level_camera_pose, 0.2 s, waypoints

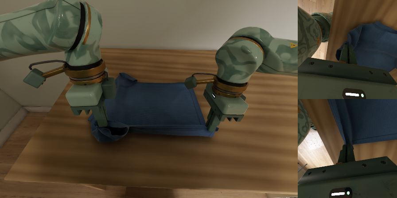R 183 333 175, -1 97 -26, 1 26 97, 2. L -117 277 162, 0 98 -21, -7 21 97, 2. Base. Head 3 50. Camera 1200, 0 77 64, 100 0 0
R546583294499597474501526597002 L471569291500598479493521597002 B500500500 E500500

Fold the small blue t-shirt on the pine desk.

R546583297499596471501529596000 L471568299499598479503521598000 E499499
